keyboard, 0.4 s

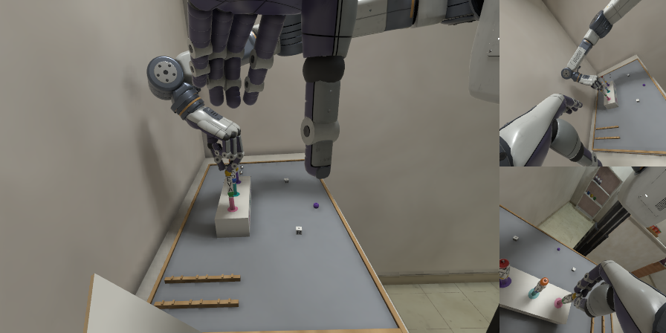R -67 219 536, 1 100 -1, 98 -1 -18, 5, tips 15 34 125, 24 55 127, 6 55 126, -10 40 66, -21 39 60. L 16 44 198, -11 97 23, 39 26 -88, 96, tips 15 12 123, 21 -106 124, 4 -106 125, -13 -107 122, -28 -104 102. Base. Camera 408, -3 39 92, 100 7 0

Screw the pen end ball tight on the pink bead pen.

R> d1 f1 e44 x5 thumb 1 13 -6 index -2 -6 -2 middle 0 -7 -2 ring 0 0 -4 little 1 2 -4
